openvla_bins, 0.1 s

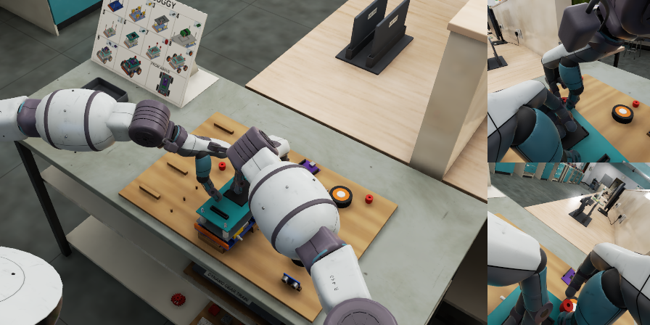R 65 36 1367, 3 64 77, 51 -67 54, 13, tips 21 35 153, 23 82 155, 9 54 92. L -43 67 1332, 27 88 38, -84 41 -35, 30, tips 22 -33 153, 34 -83 154, 9 -84 154. Base. Camera 1905, 0 -69 -72

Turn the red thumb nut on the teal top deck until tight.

128 128 128 128 123 122 28 128 128 128 128 128 128 128 128 128 128 128 128 128 128 128 75 128 128 128 128 128 128 128 128 128 128 128 128
